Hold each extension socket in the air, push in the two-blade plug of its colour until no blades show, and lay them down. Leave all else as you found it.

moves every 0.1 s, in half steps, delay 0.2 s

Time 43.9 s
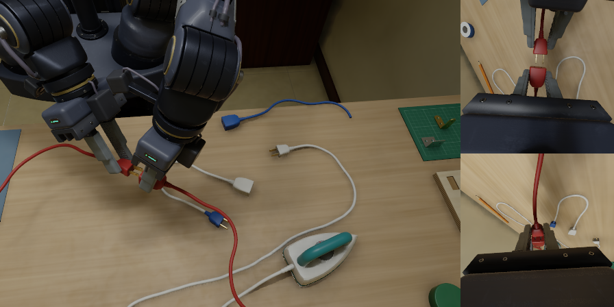C559 R467620315536582456536531588022e388550389 L480621309465592484537530588029e502558397

hold
hold
hold
R496496500
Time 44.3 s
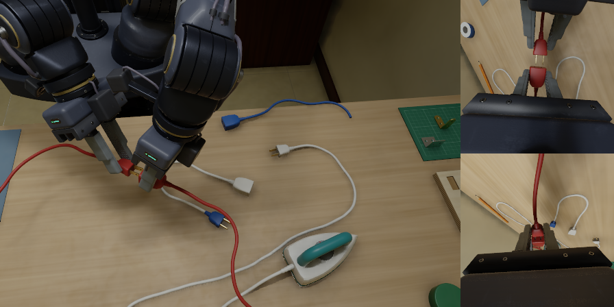C559 R467620315536582456536531588022e388550389 L480621309465592484537530588029e502558397

hold
hold
hold
hold
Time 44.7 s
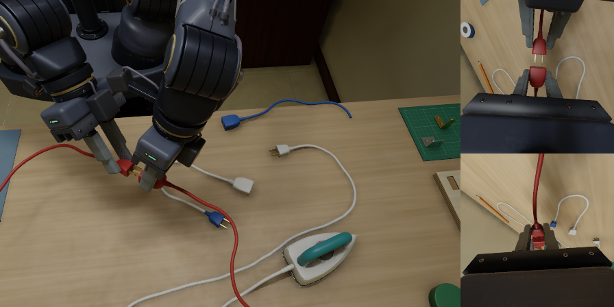C559 R467620314536582456536531588022e388550389 L480621309465592484537530588029e502558397

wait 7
R503496501499504498500
R507496501499506498500
R507496501
R505498498
R505500498
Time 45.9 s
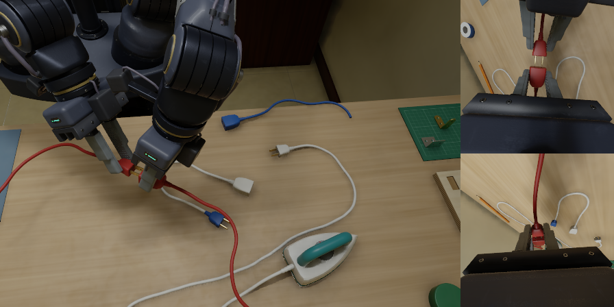C559 R468620314535582455539531587022e389551389 L480621309465592484537530588029e502558397

R504502498
hold
hold
hold
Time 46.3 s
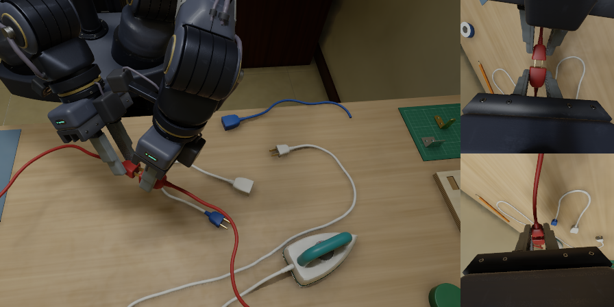C559 R470620314535582455539531587022e390551389 L480621309465592483537530588029e502558397

R504498500
R510498498
R515498495 L495498502
R515498495499500498500 L489498505
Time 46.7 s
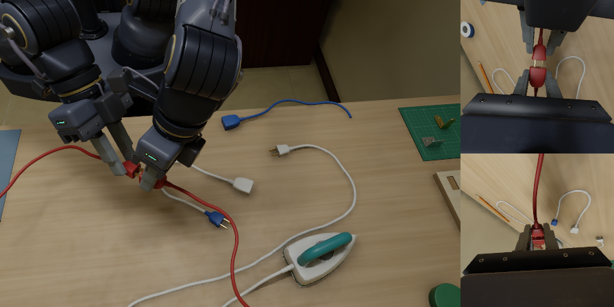C559 R470620313535582455539531587022e391552388 L480621309465592483537530588029e502558397

R515498495498500496500 L485498507500502504500
R515498495498498495500 L482498508502502505500
R517498494 L476498509
R516500493498498495500 L472498511503504507500
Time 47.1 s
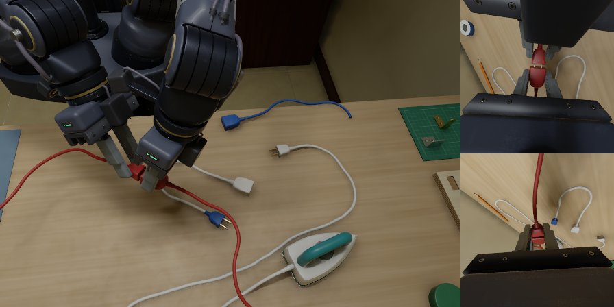C559 R472620313535582455539531587022e393553387 L481621309465592482536531588029e502558397

hold
R514498496 L476496511
R512498497 L478494510
R510496498 L480494509502504504500
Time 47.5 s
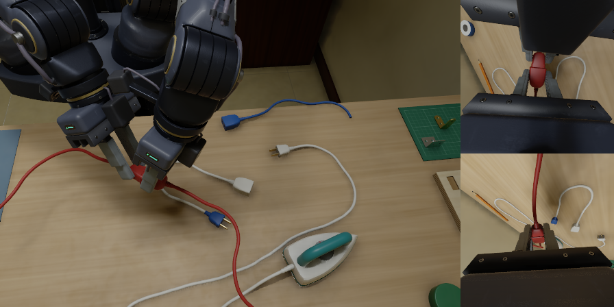C559 R473620312535582455539531587022e393553387 L480621309465592482536531588029e502558397

R504496500498500496500 L485496507
R501496502499500498500 L491496504501502502500
R496498502500500500500 L496498502
R495498504 L500498500500500500500
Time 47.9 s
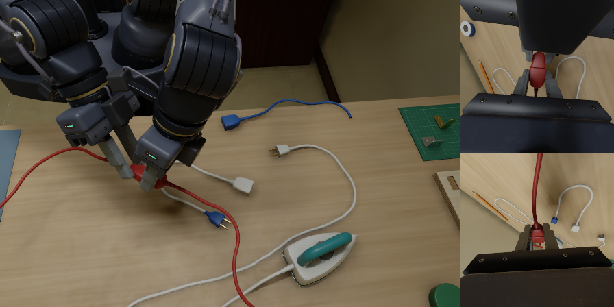C559 R472620313536582455539531587022e393553387 L480621309465592483537531588029e502558397

R494498505 L502498499499500498500
hold
R495498504501500502500
hold
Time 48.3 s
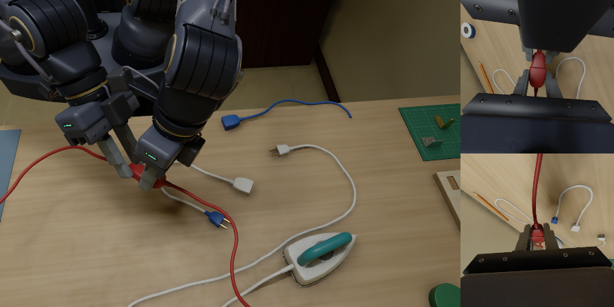C559 R472620313536582455539531587022e392552388 L480621309464592483537531588029e502558397

hold
R497498503 L500498500
R499498503500500500522
L498498501500500500500
hold
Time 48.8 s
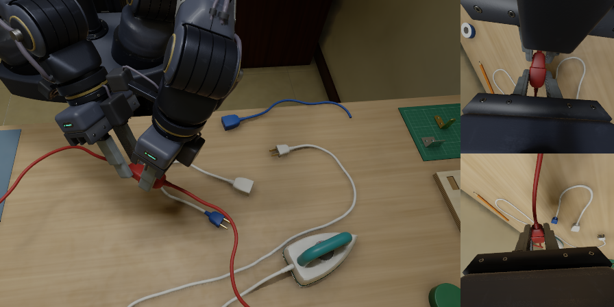C559 R472620313535582455539531587022e393553387 L480621309465592483537531588029e502558397

hold
hold
hold
R496498502
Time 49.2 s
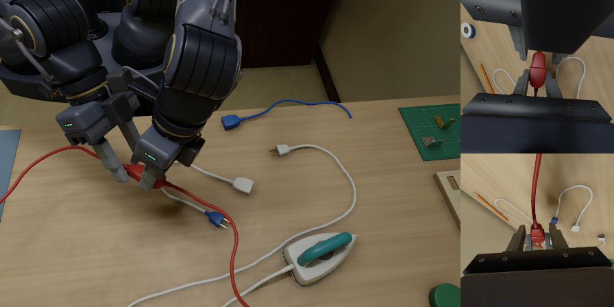C559 R472620313535582455539531587044e393552388 L480621309465592483537530588029e502558397

R492490506
R484482514
R476468524500498500500 L498500501
R469460534500496500500 L498504501502500499500
R473466541504490500500 L494514496505500498500
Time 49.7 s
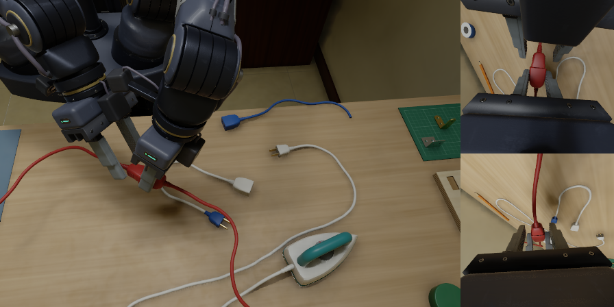C559 R470617314535582455539531587044e389550390 L480621309465592483537530588029e502558397

R479478545507484501500 L490524492509500496500
R487496548512476503500 L486536489513500494500
R493506552514470502500 L485544487517500494500
R494508553514468502500 L484548485519500494500
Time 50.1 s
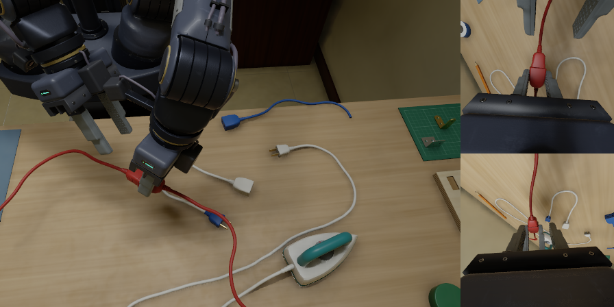C559 R466611323539584461531528591044e380547392 L479625307466593488538525589029e500561391

R494508555514468502500 L483548486519498494500
R494508555514466502500 L483548486516500493500
R495508553514468502500 L484548485516500493500
R496508544512474503500 L487552486515500495500
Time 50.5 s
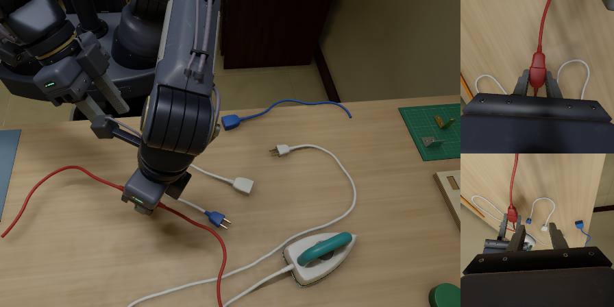C559 R465614334544588480508518598044e375548389 L475635304471596501538511592029e496568380

R496506535508480503500 L490554492512500497500
R497502521505488502500 L494552496
L497542499
L499526503
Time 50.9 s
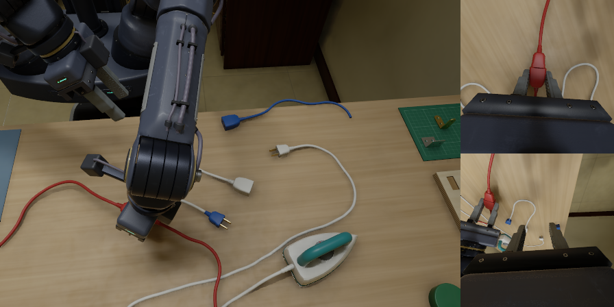C559 R464615342544589494490511599044e373548387 L473647301474596511538500592029e493576372

R499500503 L499512503500500500521
hold
hold
hold
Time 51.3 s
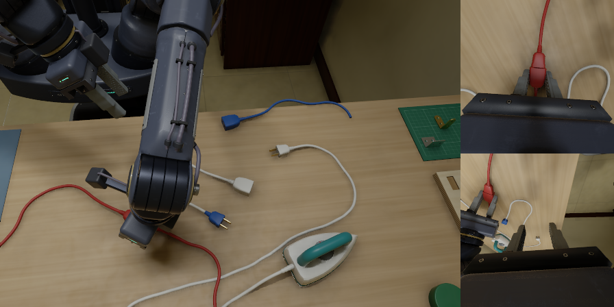C559 R464615343544590495489510599044e373548387 L473652301474596511539500592029e493577371

L498498501
hold
hold
hold
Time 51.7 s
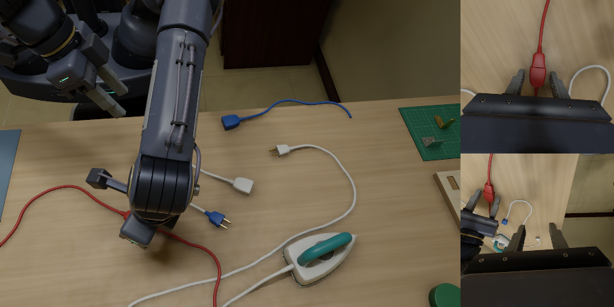C559 R464615343544590495489510599044e373548387 L473652301474596511539500592050e493577371

L501486502e504504500
L503472501e503500503
R500498500 L507450501e500492504
R502500499500500500503 L510436502500498500503e498486510
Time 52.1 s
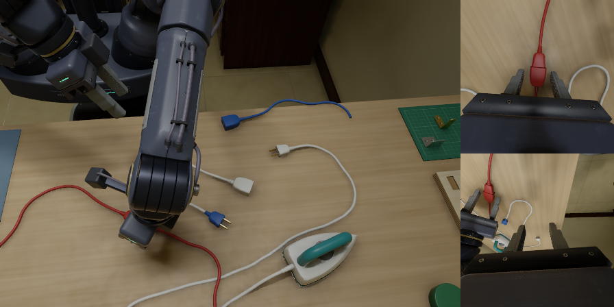C559 R464615343544590495489510599044e373549387 L473650301474596511538500592050e494577372

R507506492500506500500 L519440518501492502500
R516512482501512497500 L532456536502488504500
R527518472501516497500 L545474556500482504500
R534524465504520498500 L551490569499478507500
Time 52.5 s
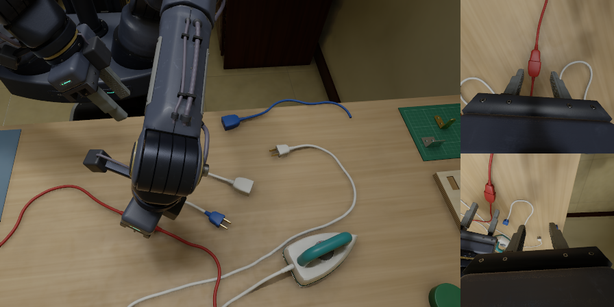C559 R466617341545589494494510599044e375549386 L478638305472596510534500594053e496572377

R542528461504522498500 L554496581500474509500
R543528459504524498500 L553498582501472508500
R546528457503526497500 L554498585501472508500
R548528456503526497500 L554500585500472509500
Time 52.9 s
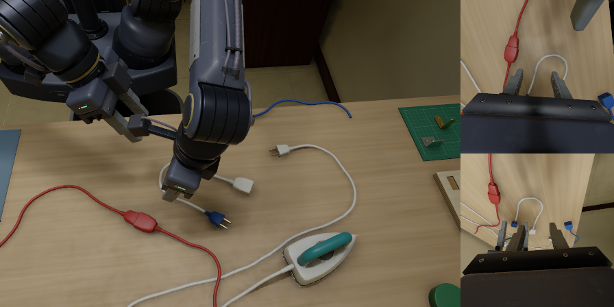C559 R474623332544589490509507599047e385553381 L489637320466594504516502599053e504562394

R548528456503524497500 L554500585500472509500
R547526454503524497500 L552498584501472508500
R545526455503524497500 L551498582501474508500
R548528456503526497500 L552500586500472509500
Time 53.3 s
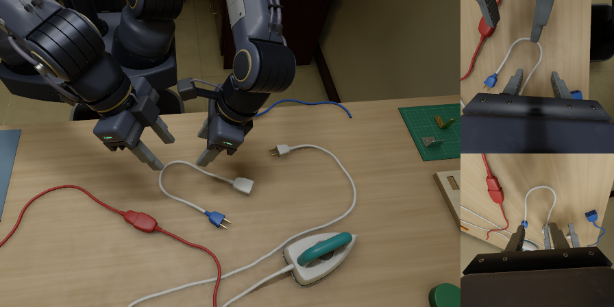C559 R485629322543589484528504596047e397561377 L501637338460591496495502600053e507555411

R549528458503524497500 L552500584500472509500
R544526458501524497500 L553500582501474508500
R538530463502522499500 L546506571501478508500
R528528474501516497500 L533510553501484506500
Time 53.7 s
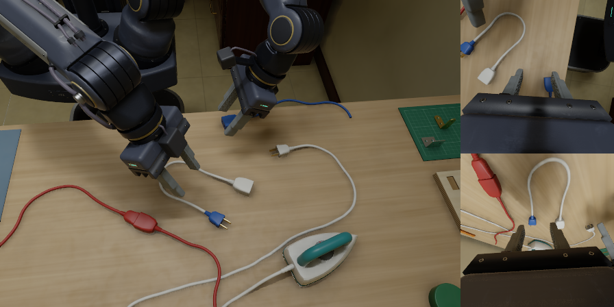C559 R496635313541589478545501589047e410572373 L513638356456589487474502597053e505550425

R515524484 L519512531502490504500
R503514492499504498500 L507510515
R499506498
L499502503
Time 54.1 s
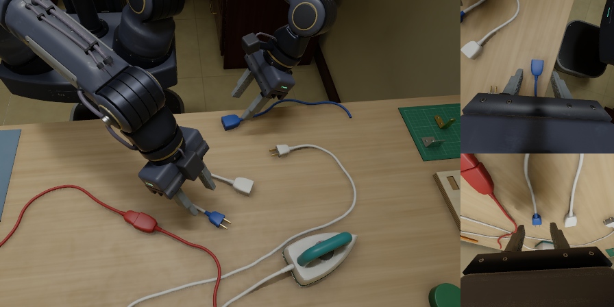C559 R500641308540588476552500586047e415579372 L518640363454587483466500594053e504550428

hold
L498498501
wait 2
R502506499 L494506501
R505516498500498500500 L490516498
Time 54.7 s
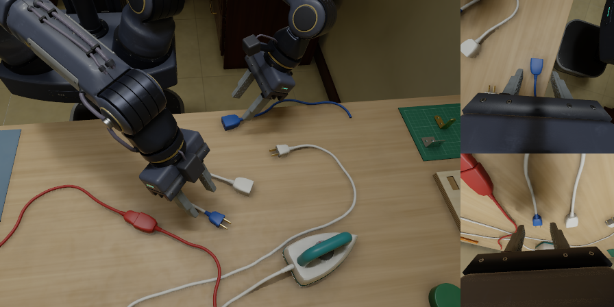C559 R500641308540588476552500585047e416579372 L518641363454587484466500594053e504550428

R510528493 L484528494
R513536490 L477536493
R516536491 L477538493
R514534492 L479534497
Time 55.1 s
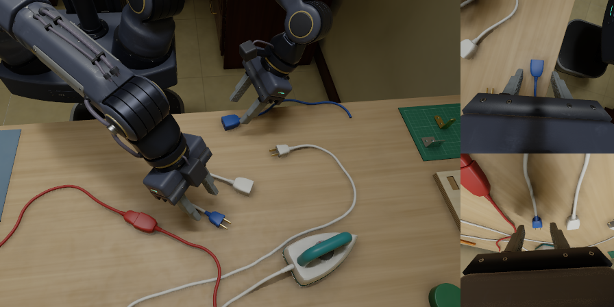C559 R502645307540589476551500586047e418584370 L516645362454587484466500594053e506551425

R509522496 L486522498
R504510498 L491512500
R501502502
hold
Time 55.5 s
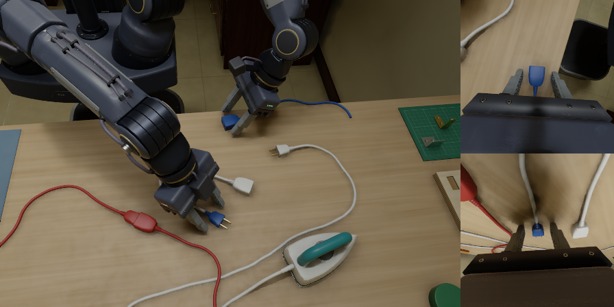C559 R505652305540588476551500586047e421589368 L512652361454587484466500594053e507552423

R498498501 L498498501
R498498501499500498460 L498498501498500501460
R498498501500500500460 L498498501498500501460
R498498501500500500460 L498498501500500500460
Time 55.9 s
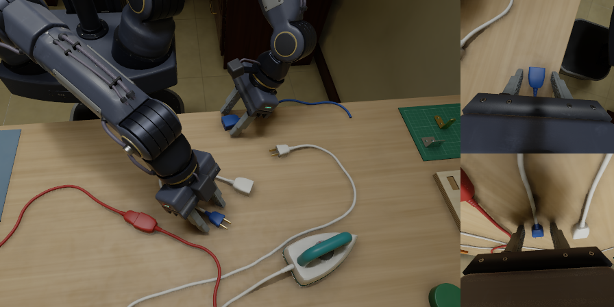C559 R505652305540588476551500586047e421590368 L512652361454587484466500594053e507552423

R499498503500500500460
L498498501500500500462
hold
R496498502
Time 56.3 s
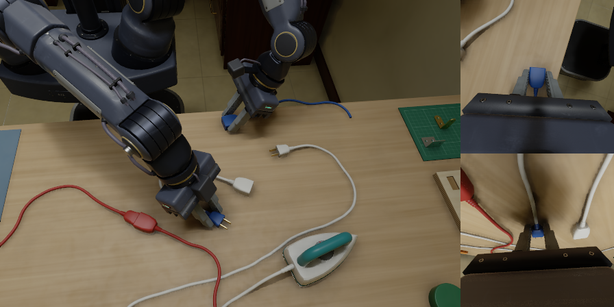C559 R505652305540588476551500586022e421590368 L512652361454587483466500594029e507552423

hold
hold
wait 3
R497486503 L499486503
R494472505 L499472503
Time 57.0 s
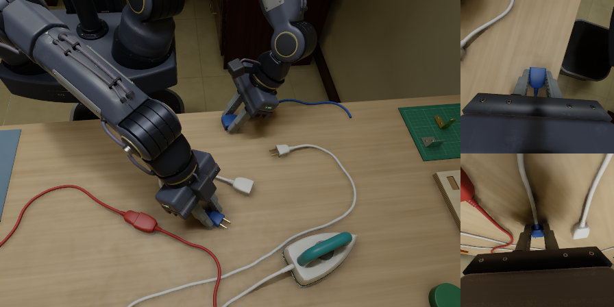C559 R505652305540588476551500586022e421590368 L512652361454587483466500594029e507552423

R488452512502500499500 L498452501497500499500
R487442519505498498500 L497442499493502499500
R488448527513496494500 L496448495486504498500
R491466533523494492500 L497464493477506497500
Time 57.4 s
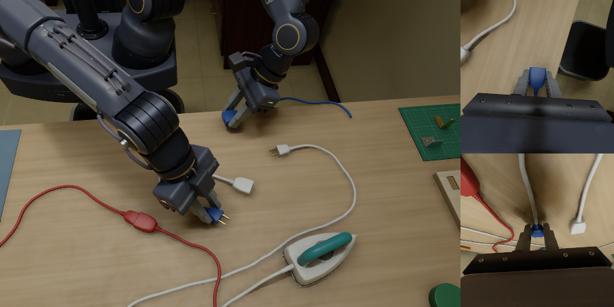C559 R504645307541588477551499586022e418584370 L512645361454587482466502594029e504549427

R492480536531494490500 L496478491470506496500
R491486539533494490500 L497486488465508496500
R492488541534492489500 L498486490465508496500
R490488542534492489500 L499486489463508497500
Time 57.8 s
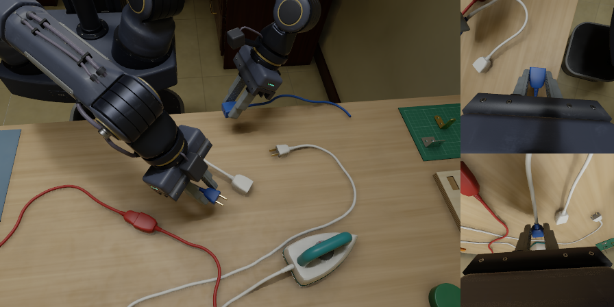C559 R502639314546588494547481586022e413583366 L512639359455584469471519594029e500547433

R490486542534492487500 L500486491463508497500
R488486541534494487500 L500486491465508496500
R485486540534494489500 L501484493465508496500
R485486540536492488500 L501484493463510495500
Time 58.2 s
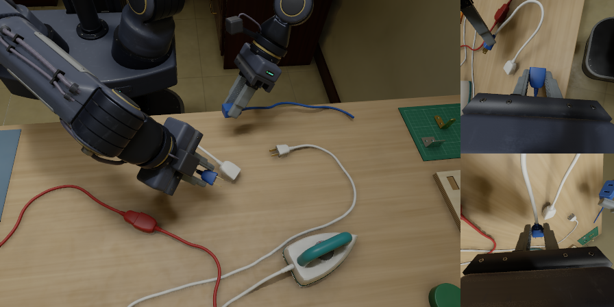C559 R501636322554582518540456581022e408584362 L512636357454574450477544587029e499547435

R486484537534492487500 L504484494463510495500
R484484538534492487500 L502484495463508497500
R484484538534492489500 L502482495465508496500
R484484538536492488500 L501482493464508494500
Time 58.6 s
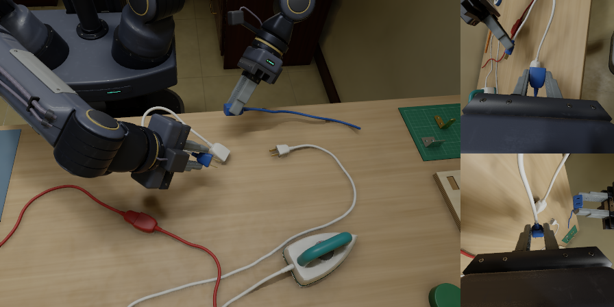C559 R498634330559570540531434568022e403587357 L513633355452560436484566573029e499547435

R484484538534492489500 L501484493465510496500
R484484538534492489500 L502484495463510497500
R486482537534492489500 L502482495463508495500
R488482536534494487500 L498482495463508495500
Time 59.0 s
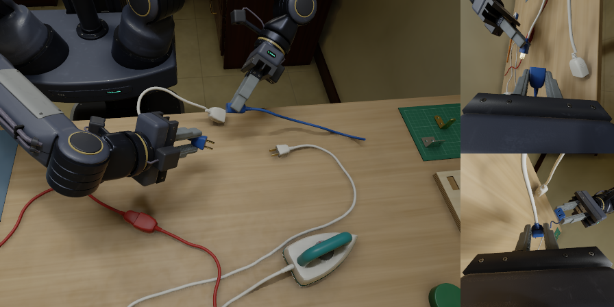C559 R495631338562552559521417551022e399591352 L513630353449543425490583554029e503549433

R488480536534494487500e489518485 L496482495463508497500
R491482537534492489500 L496482495463508497500
R491482539534492489500 L493482494465508496500e534522489
R492482536534492487500 L491482495465508496500
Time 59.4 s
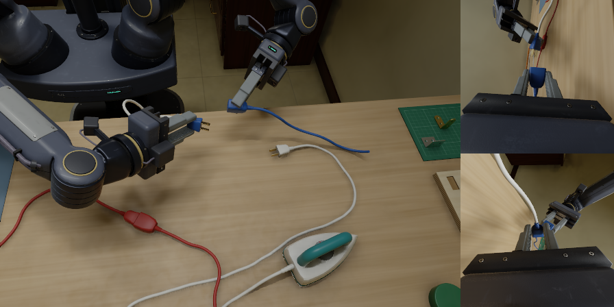C559 R493627345562530573511405529022e396594349 L514626352446523419495595530029e509552430

R496480530530494489500 L489484496467508495500
R501484526526494490500 L488488497472506497500
R506488517519496494500 L482490499481504498500
R510494508510498498500 L479492503491502500500
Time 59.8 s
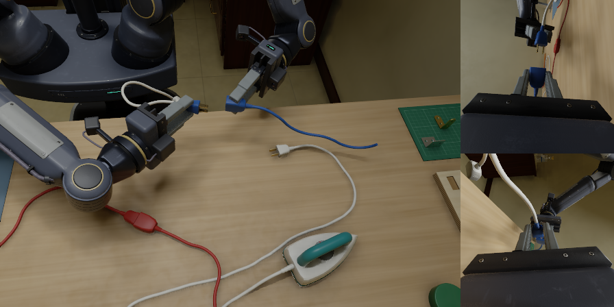C559 R492623352560507580502400507022e394600347 L512623350441505419499600506029e515556428

R511496504 L482496504497502499500
R507498501 L486498504
R504500500
hold
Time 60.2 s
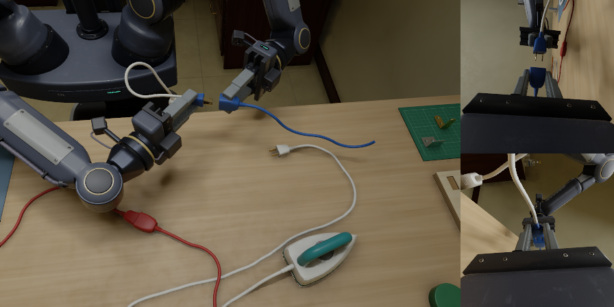C559 R495623354558500581500400500022e397602347 L509622350440500420500600500029e515556428

hold
hold
R500496504502500499500
R502494505
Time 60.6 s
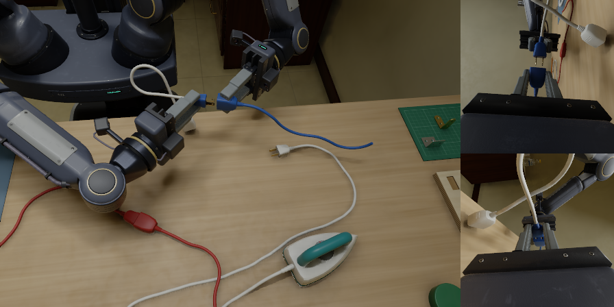C559 R495623353558500581500400500022e397603347 L508622351440500420500600500029e514556428

R506494504502500499500
R507496501
R506498499
R504498498
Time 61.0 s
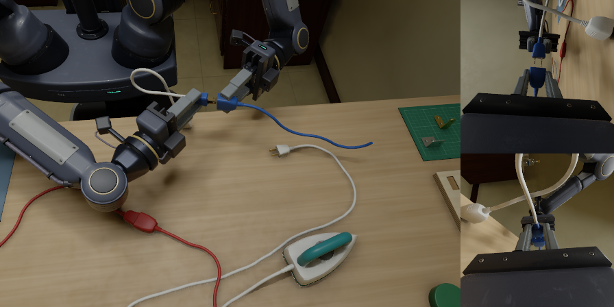C559 R497622354558499581500400499022e399603348 L508622351440500420500600500029e514556428

R502498499
hold
hold
hold
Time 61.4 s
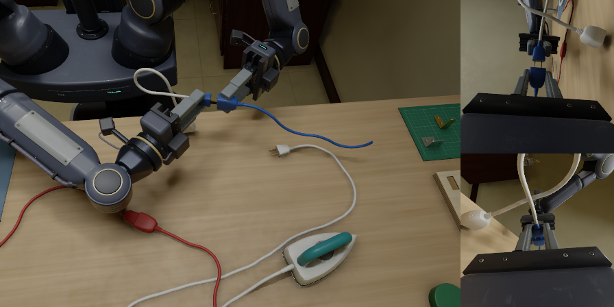C559 R498622353558499581500400499022e400604348 L509622350440500420500600500029e514556428

R504498500
R511498499 L496500502
R514498502 L495500502
R517496503 L488498503
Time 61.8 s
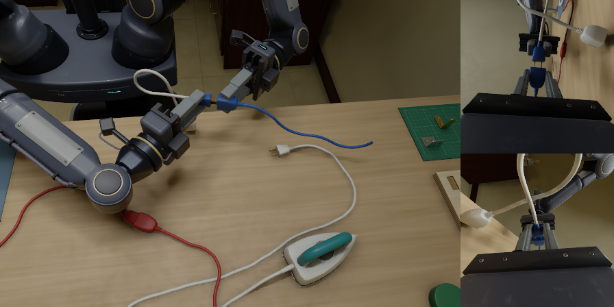C559 R498622353558499581500400499022e401605348 L509622350441500420500600500029e515556428

R517496503499504498500 L486498502500504500500
R517496503 L481498502500506500500
R517496503500506500500 L475498503500508500500
R520496504 L470498503
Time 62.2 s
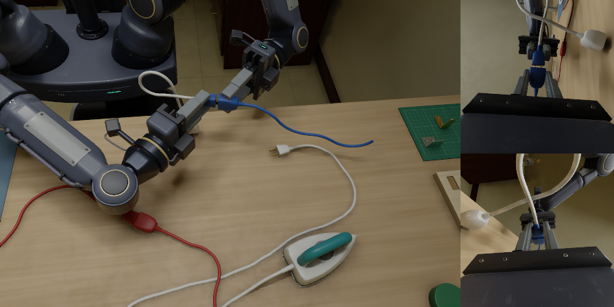C559 R500622353558499581500400499022e403606349 L509623351441500419500600500029e514556428

hold
R515496504501506497500
R513496505 L476498500
R509496505500504500500 L478498501
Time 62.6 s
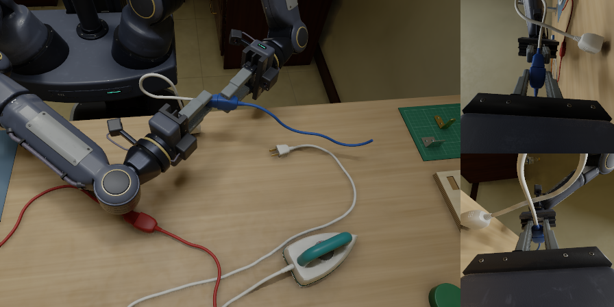C559 R501622353558499581500400499022e403606349 L509623351441501419500600500029e514555428

R504496505500502500500 L485496500498506501500
R500496504499500498500 L491498500
R495496504501498497500 L496498500500502500500
R493496503 L499498498500500500500
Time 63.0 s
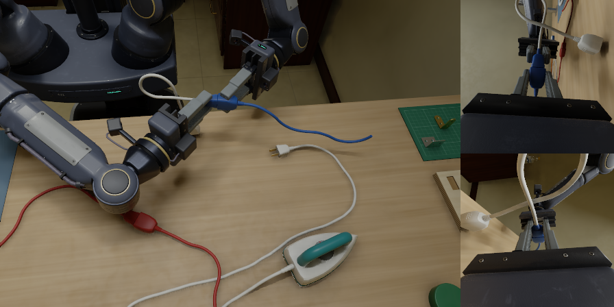C559 R501622353559499581500400499022e403606349 L508623351441500420500600500029e514556428

L502498499
R494496505500498500500
hold
hold
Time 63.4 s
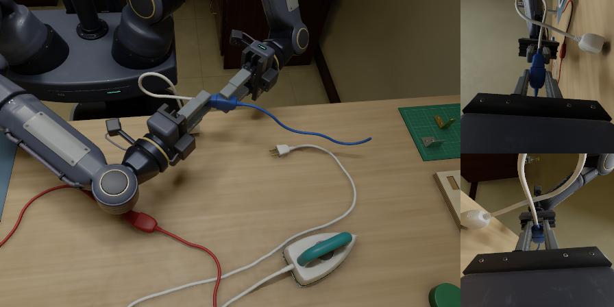C559 R500622353559499581500400499022e402606349 L508622351439500420500600500029e515556428

hold
hold
hold
hold
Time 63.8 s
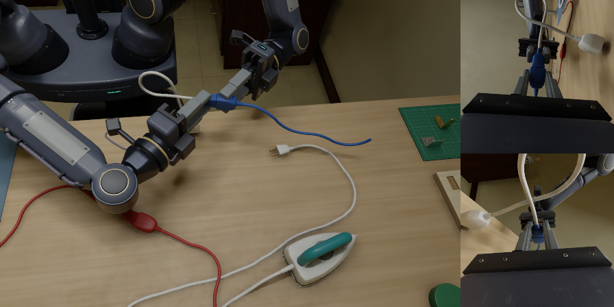C559 R500622353559499581500400499022e402606349 L508622351439500421500600500029e515556428

R497498503
L500500500500498500521
R497498503
hold
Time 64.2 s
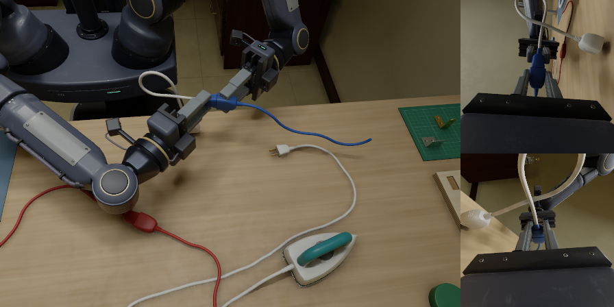C559 R501622353558499581500400499022e403606349 L508622351439500420500600500029e515556428

hold
R499498503
hold
L499498503
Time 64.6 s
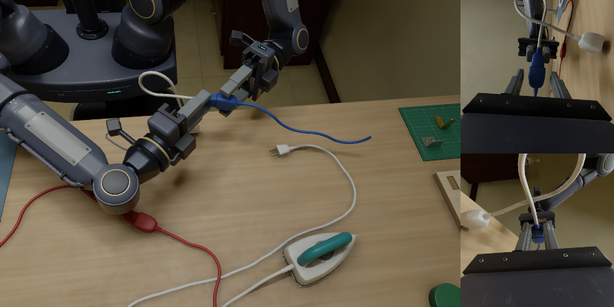C559 R500622353558499581500400499022e403606349 L508623350440500420500600500050e515556427

L506498508
L515498518
L528498529
R496498502497502499500 L541498536502500499500
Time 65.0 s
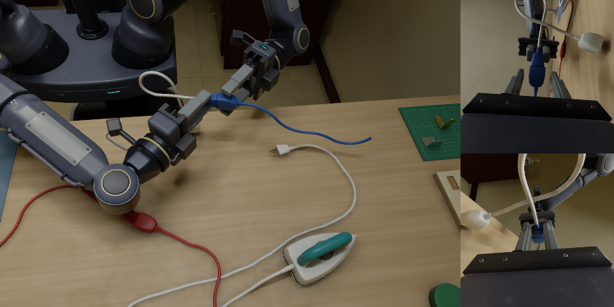C559 R501622353558499581500400499022e403606349 L510623352440500420500600500050e515556428

R494500501489502501500 L543500531509498500500
R492502497482502504500 L535500519516496501500
R489504496474504505500 L528500505524494500500
R487506495469504505500 L523502494529492500500
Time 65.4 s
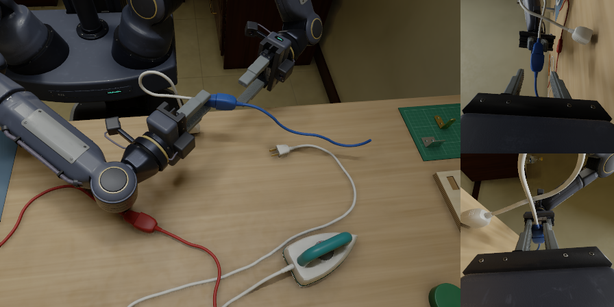C559 R500623353559505581501400506022e402603349 L519623358441505419499600506050e515556429

R486506493466504507500 L521504488531492501500
R488506492466506507500 L521506488534492502500
R486506493466506507500 L521504488534492502500
R485506491464504508500 L519502489533492500500
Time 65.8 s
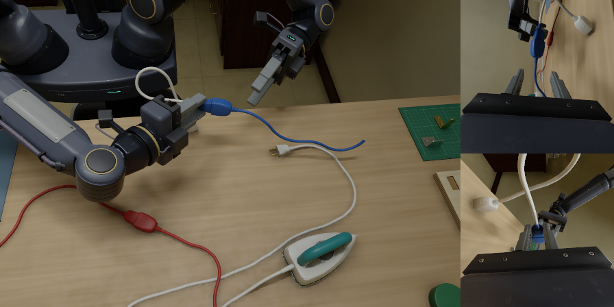C559 R498624351561527575507404529022e398593351 L524624356445523419497596529050e510553431

R486504493464504508500 L520502491533492500500
R485504491464506508500 L522504490534492502500
R485506491466506507500 L520504491534492502500
R487506491466504507500 L518504492533492500500
